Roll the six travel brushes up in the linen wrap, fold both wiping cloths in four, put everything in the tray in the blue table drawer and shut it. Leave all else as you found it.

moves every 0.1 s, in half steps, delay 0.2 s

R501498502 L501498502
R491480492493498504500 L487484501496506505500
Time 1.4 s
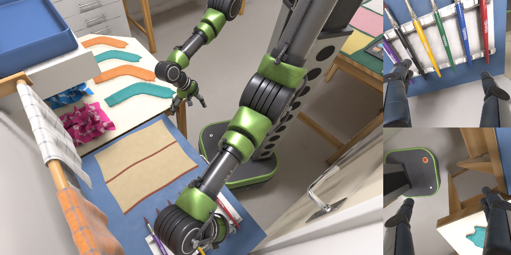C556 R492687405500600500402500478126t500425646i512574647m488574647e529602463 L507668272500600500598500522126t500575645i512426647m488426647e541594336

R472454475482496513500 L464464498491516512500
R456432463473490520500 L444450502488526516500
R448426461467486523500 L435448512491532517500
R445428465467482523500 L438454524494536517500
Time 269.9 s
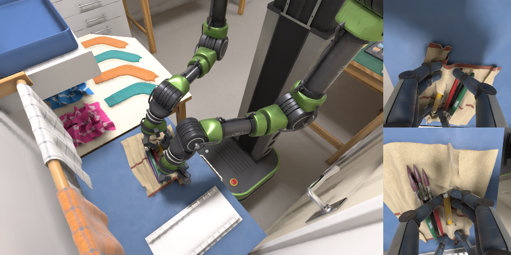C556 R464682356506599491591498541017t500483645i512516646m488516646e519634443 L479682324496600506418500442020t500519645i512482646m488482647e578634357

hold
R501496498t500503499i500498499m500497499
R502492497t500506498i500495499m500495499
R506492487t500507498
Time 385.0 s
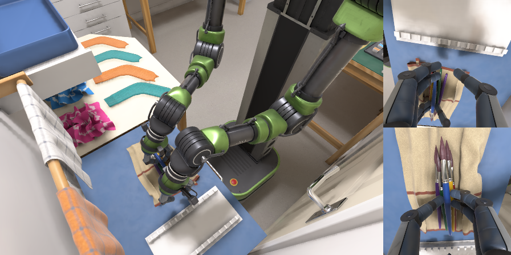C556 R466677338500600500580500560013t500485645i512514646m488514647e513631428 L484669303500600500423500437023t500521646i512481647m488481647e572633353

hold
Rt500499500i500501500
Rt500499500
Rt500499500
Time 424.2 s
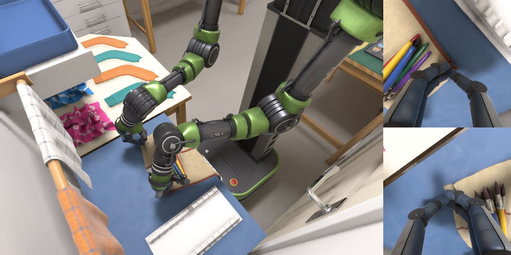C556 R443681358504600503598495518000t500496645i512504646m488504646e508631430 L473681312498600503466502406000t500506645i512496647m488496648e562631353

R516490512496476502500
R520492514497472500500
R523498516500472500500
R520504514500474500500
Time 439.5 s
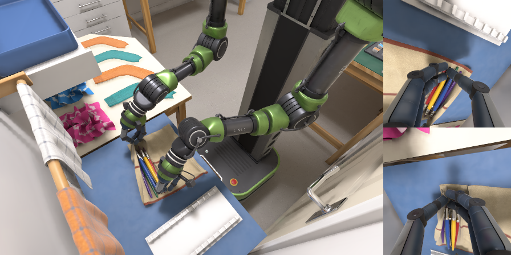C556 R440676357479597485579526555000t500494646i512506647m488505647e518634444 L474676311479597485438475426000t500508644i512493646m488493647e579634358

Lt500510501m500499500
Lt500510501
Lt500511501
Lt500510500
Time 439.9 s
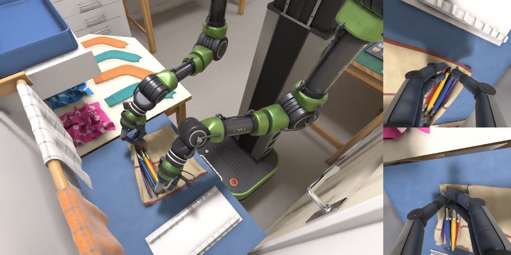C556 R440676357479597485579526555000t500494646i512506647m488505647e518634444 L474676311479597485438475426011t500519645i512491646m488491647e579634358

Lt500507500
hold
hold
hold
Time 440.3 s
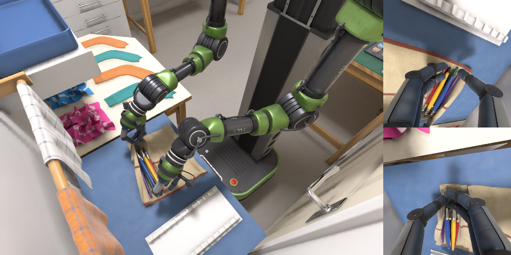C556 R440676357479597485579526555000t500494646i512506647m488505647e518634444 L474676311479597485438475426022t500530645i512491646m488490647e579634358

L496496502502504497500
L489494502503506492500
L478490499508510486500
L470488501511514481500
L461486499513518478500
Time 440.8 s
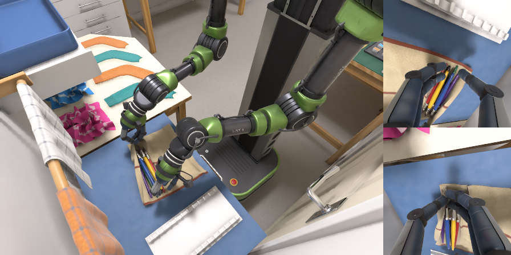C556 R440676357479597485579526555000t500494646i512506647m488505647e518634444 L472675311483598487434479427023t500530645i512491646m488490647e576633357

L458490500515520476500
L455494498516520474500
L455498498517520476500
L453500496519520477500
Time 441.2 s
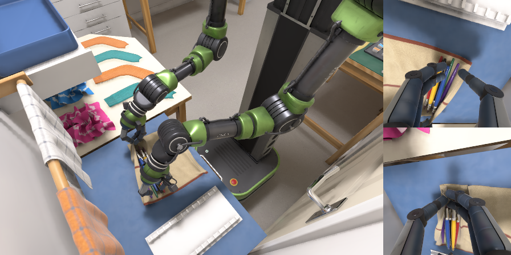C556 R440676357479597485579526555000t500494646i512506647m488505647e518634444 L466674311495600496426493434023t500530645i512491646m488490647e566631353

L455502495519520477500
L457508494517518480500
L465516497514514483500
L478526499508508489500
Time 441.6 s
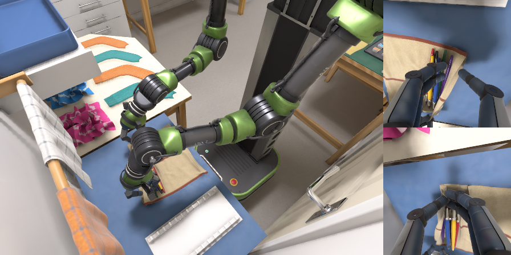C556 R440676357479597485579526555000t500494646i512506647m488505647e518634444 L458674310510599507418513444023t500530645i512491646m488490647e550625347

L493530500503504495500
L500528500
L502522501
hold
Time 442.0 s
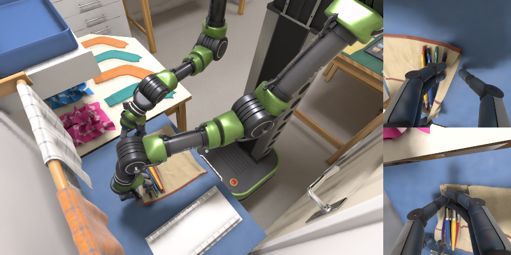C556 R440676357479597485579526555000t500494646i512506647m488505647e518634444 L454679310518598512417521449023t500530645i512491646m488490647e540620343

L502504501
hold
Lt500501501
Lt500502501
hold
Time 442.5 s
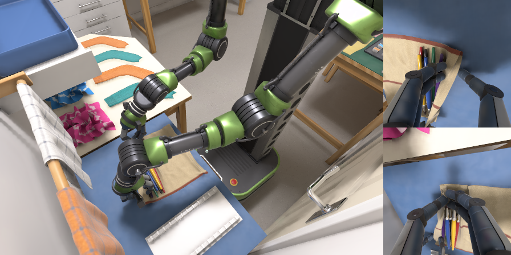C556 R440676357479597485579526555000t500494646i512506647m488505647e518634444 L454681310517598512417521449023t500530646i512491646m488490647e540620343

L502502501t500503501
L500504500t500504501
Lt500504500
Lt500505500
Lt500506500
Lt500507500
Lt500507501
Lt500496501
Lt500495503
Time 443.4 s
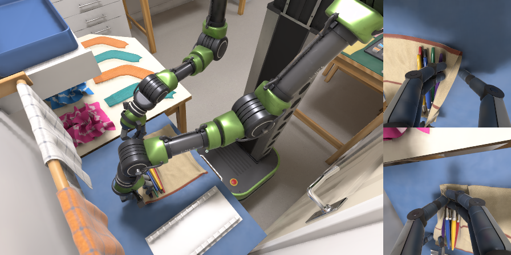C556 R440676357479597485579526555000t500494646i512506647m488505647e518634444 L454682310517598512416520449024t500531645i512491646m488490647e540620343

hold
hold
hold
hold
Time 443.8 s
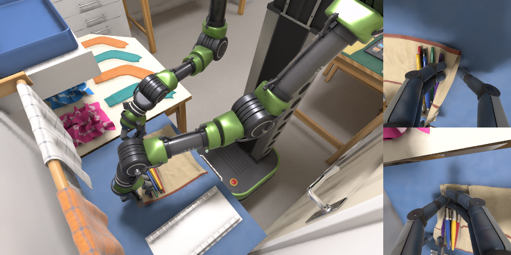C556 R440676357479597485579526555000t500494646i512506647m488505647e518634444 L453681310516598511416520449020t500528647i512491646m488490647e540620343

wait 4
Lt500489498i500505500m500505500
hold
L506504502t500490498i500505500m500505500
Lt500493499i500505500m500506500
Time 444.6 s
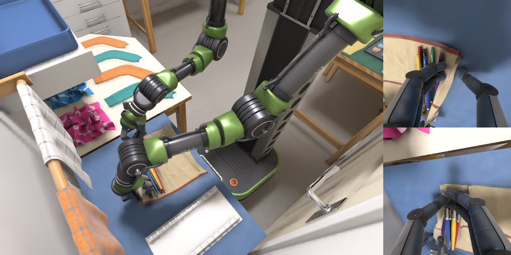C556 R440676357479597485579526555000t500494646i512506647m488505647e518634444 L454682310516598511416520449013t500522647i512492647m488492647e540620343

Lt500495500i500505500m500505500
Lt500495500
Lt500495500
Lt500494499
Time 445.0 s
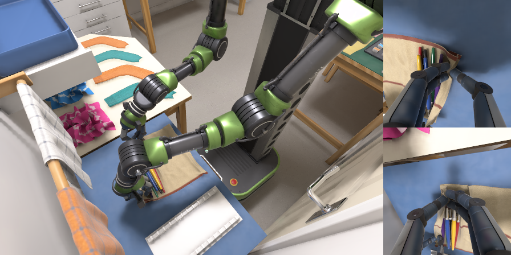C556 R440676357479597485579526555000t500494646i512506647m488505647e518634444 L454682310517598512417521449000t500514646i512498647m488497647e540620343

Lt500493499
Lt500495498i500505498m500505498
Lt500489495i500510495m500510495
Lt500483492i500514493m500515493
L502498501t500482491i500515492m500515492
L503496502499500502500
L505492503497500505500
L507488505494500508500m500514493
L507484505493500510500
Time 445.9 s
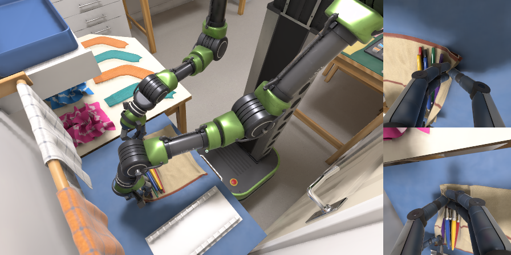C556 R440676357479597485579526555000t500494646i512506647m488505647e518634444 L454682310517598512416521449000t500511646i512498647m488498647e541620343

L507482505493500510500
L509484504493500510500
L511486505492498511500
L513486509491498513500
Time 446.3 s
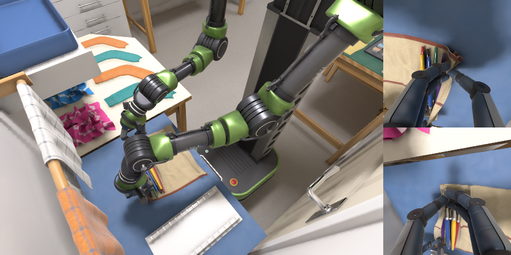C556 R440676357479597485579526555000t500494646i512506647m488505647e518634444 L455679311511599507415513448000t500511646i512498647m488498647e546623345

L515486510491498513500
L516488509491496513500
L516490509492496511500
L516490509492496511500
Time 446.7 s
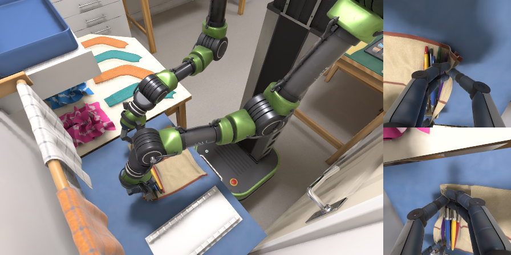C556 R440676357479597485579526555000t500494646i512506647m488505647e518634444 L456677312504600503415505447000t500511646i512498647m488498647e551626348

L516492512492498511500
L516494512492498511500
L516496512493498510500
L519498511494496508500
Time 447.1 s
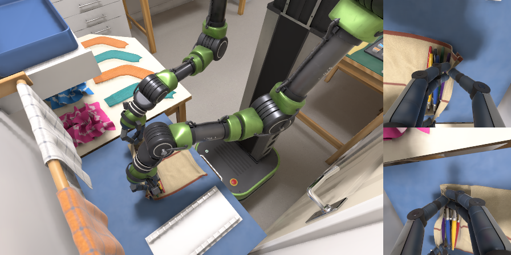C556 R440676357479597485579526555000t500494646i512506647m488505647e518634444 L459675313497600497417496445000t500511646i512498647m488498647e558629351

L517500510494496508500
L516500512494496508500
L516500512494498508500
L513498509495498507500
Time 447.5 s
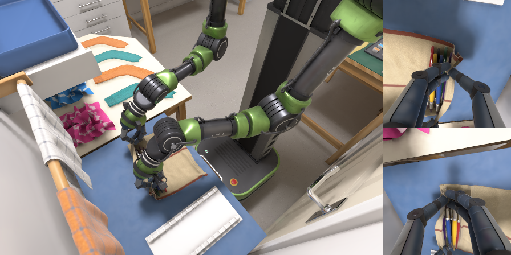C556 R440676357479597485579526555000t500494646i512506647m488505647e518634444 L462675315491599493418488444000t500511646i512498647m488498647e564631353

L513500506497498505500
hold
hold
hold
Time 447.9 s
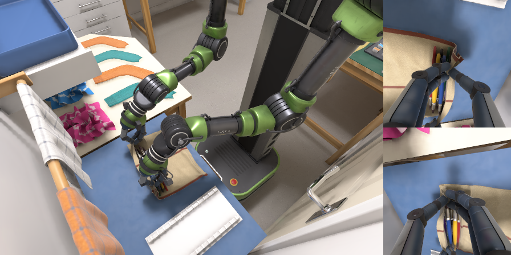C556 R440676357479597485579526555000t500494646i512506647m488505647e518634444 L464675316487599490420483443000t500511646i512498647m488498647e568632355

L503500502499500502500
R503498502499500502500 L508500503
R507498505 L511500505498500503500
R510498507498500503500 L513498506497500505500
R509498509498500503500 L514498508495500507500
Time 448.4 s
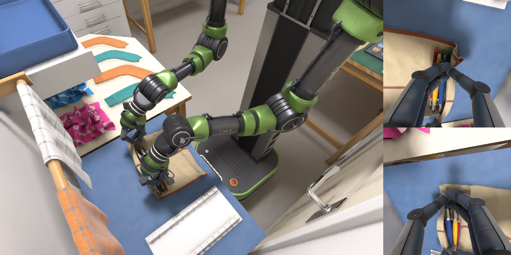C556 R440676357479597485579526555000t500494646i512506647m488505647e518634444 L464675317486598489420482443000t500511646i512498647m488498647e570632356

R509498509498500503500 L516498509495500507500
R509498509498500503500 L516500509495500507500
R509498509498500503500 L515498510495500507500
R509500509498500503500 L516500509495500507500
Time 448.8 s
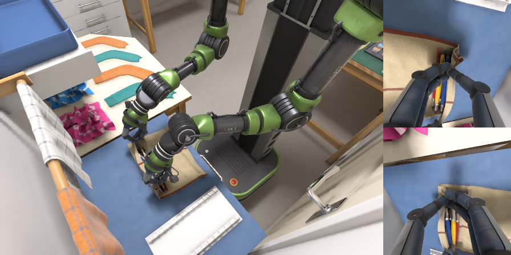C556 R441676359477596483579528554000t500494646i512506647m488505647e520634447 L467675318482597486421478443000t500511646i512498647m488498647e575633357

R509500509498500503500 L516500509495500507500
R511500508498500503500 L516500509495500507500
R511500508498500503500 L516502509495500507500
R510502510498500503500 L516502509495500507500
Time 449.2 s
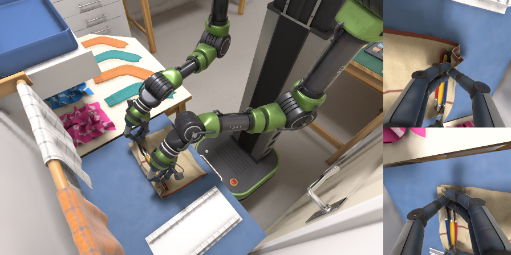C556 R442676360475595482578531554000t500494646i512506647m488505647e522634449 L469676319478596484422473444000t500511646i512498647m488498647e580634359

R510502510 L516502509497500505500
R510502510498500503500 L513500509498500506500
R509502509 L513502509497500505500
R507502507 L510502507
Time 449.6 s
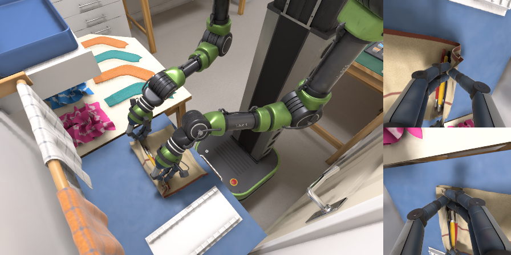C556 R444676361474595481578533554000t500494646i512506647m488505647e523634451 L471676320475595481423469445000t500511646i512498647m488498647e583634359

R507500505499500502500 L508502506498500503500
hold
hold
hold
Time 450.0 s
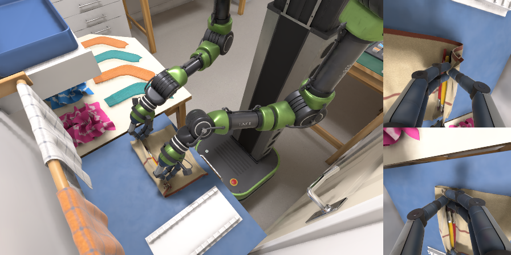C556 R445677363472594480577534553000t500494646i512506647m488505647e525634453 L473676322473594480424466445000t500511646i512498647m488498647e587634360

hold
hold
hold
hold
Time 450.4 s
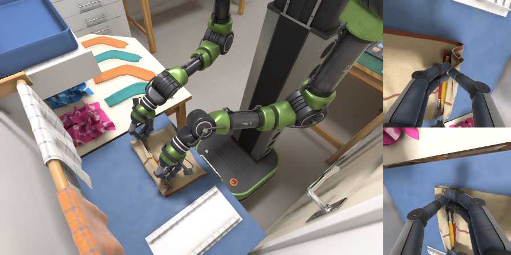C556 R445677363472594480577534553000t500494646i512506647m488505647e525634453 L473677322472594480424466445000t500511646i512498647m488498647e587634360

hold
Rt500514492i500489494m500489494 Lt500485493i500511494m500511494
Rt500502497i500499497m500499497 Lt500495496i500499497m500499497
Rt500489499i500511499m500511499 Lt500507499i500486499m500485499
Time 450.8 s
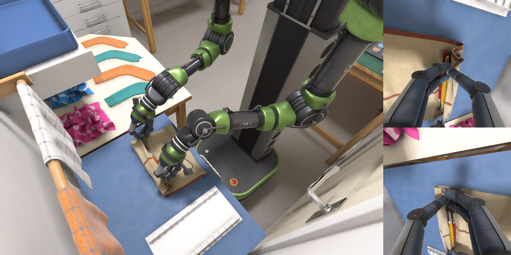C556 R445677363472594480577534553000t500494646i512506647m488505647e525634453 L473677322472594480424466445000t500511646i512498647m488498647e587634360

Rt500484501i500515500m500515500 Lt500512500i500482500m500481500
Rt500483502i500516501m500516501 Lt500513501i500482501m500481501
Rt500491501i500509501m500509501 Lt500507501i500490501m500490501
Rt500497500i500503500 Lm500497500
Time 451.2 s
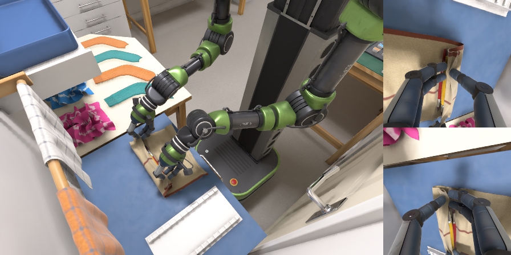C556 R445677363472594480577534553010t500486645i512513646m488513646e525634453 L473677322472594480424466445011t500515645i512488646m488488646e587634360

hold
hold
hold
hold
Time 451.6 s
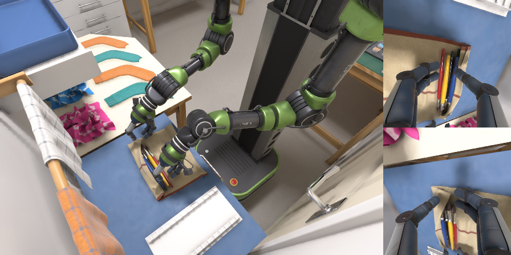C556 R445677363472594480577534553027t500477646i512521647m488521647e525634453 L473677322472594480424466445027t500523646i512479647m488478647e587634360

hold
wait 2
R502494501501500498500 L503494500501500498500
R502488501503500495500 L503488500502500497500
R500480503506500492500 L503480500506500492500
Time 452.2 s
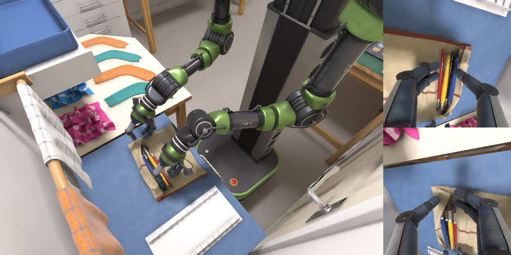C556 R445677363472594480577534553027t500478646i512521646m488521647e525634453 L473677322472594480424466445027t500523646i512479647m488479646e587634360

R500474503507500490500 L504476498508500489500
R498472503509500487500 L506474492509500487500
R493472503510500485500 L506472485510500485500
R489474502512500484500 L507474480510500485500
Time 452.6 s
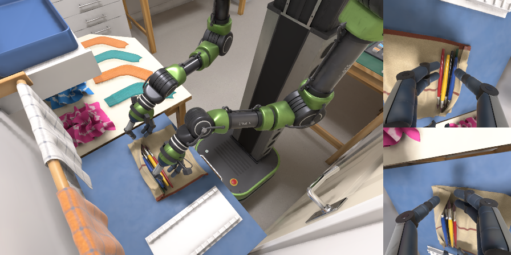C556 R445674363476596483579530554027t500478646i512521646m488521647e523634451 L474674322476596483422471444027t500523646i512479647m488479646e585634360

R487476501510500485500 L506476475510500485500
R487478501510500485500 L506478475510500485500
R487480501509500487500 L505480476509500487500
R490484500508500489500 L506484482508500489500
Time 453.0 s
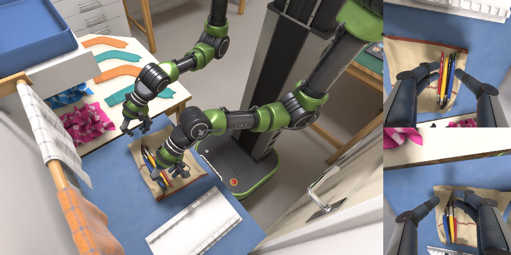C556 R444670363485598489581518556027t500478646i512521646m488521647e519634446 L475669318485598489420481443027t500523646i512479647m488479646e579634358

R494488501506500492500 L504488488506500492500
hold
L502496497
R502498501
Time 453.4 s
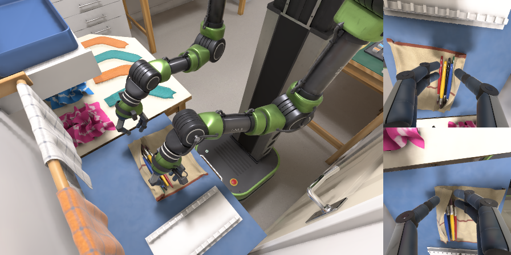C556 R442667363493600494582509557027t500478646i512521646m488521647e514633440 L476667315492600495419491442027t500523646i512479647m488479646e573633356

L502498501
hold
Lt500505500i500506500m500506501
Li500505501m500505501
Li500505501m500505501
